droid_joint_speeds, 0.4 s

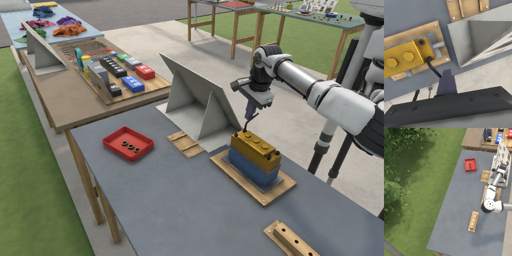R joints -25 101 77 127 75 84 -100, 515 -276 159, 0 -16 -99, -9 -98 16, 0. Torso joints 608. Base. Camera 1115 219 639, -48 -66 -58, -81 58 0

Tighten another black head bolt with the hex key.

[-0.06, 0.10, -0.04, 0.21, -0.18, 0.23, -0.13, 1.00, 0.001, 0.000, 0.000, 0.000]
